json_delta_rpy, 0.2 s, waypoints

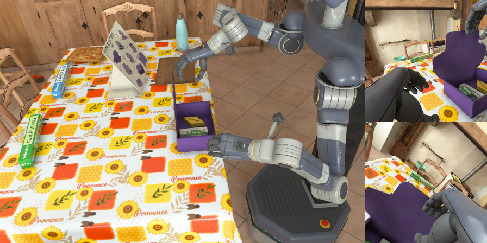R 529 12 1036, 31 2 -95, 95 4 31, 44, tips 15 17 124, 21 76 125, 4 76 125, -13 77 122, -27 79 109. L 436 272 924, 23 -62 -75, -91 13 -39, 56, tips 15 -11 125, 21 -82 126, 4 -83 125, -12 -84 122, -27 -87 109. Base. Camera 539 967 1593, 3 -78 -62, -100 3 -8

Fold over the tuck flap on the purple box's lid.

{"right": {"position": {"x": 33.4, "y": -9.0, "z": 32.0}, "rotation": {"roll": 0.0, "pitch": -1.6, "yaw": -2.0}, "grip": 0.44, "thumb": {"thumb_x": 0.4, "thumb_y": 1.8, "thumb_z": 0.0}, "index": {"index_x": 0.0, "index_y": -1.2, "index_z": 0.0}, "middle": {"middle_x": 0.0, "middle_y": 0.2, "middle_z": 0.0}, "little": {"little_x": 0.1, "little_y": -0.2, "little_z": 0.0}}, "left": {"position": {"x": 14.8, "y": -26.0, "z": -5.2}, "rotation": {"roll": 11.6, "pitch": -3.8, "yaw": -16.0}, "grip": 0.52, "thumb": {"thumb_x": 0.0, "thumb_y": -2.2, "thumb_z": 0.0}, "index": {"index_x": 0.5, "index_y": 2.6, "index_z": 0.0}, "middle": {"middle_x": 0.0, "middle_y": 3.5, "middle_z": 0.0}, "ring": {"ring_x": 0.0, "ring_y": 3.5, "ring_z": 0.0}, "little": {"little_x": 0.0, "little_y": 5.3, "little_z": 0.0}}, "base": {"forward": 0.0, "left": 0.2, "turn_left": 0.0}}
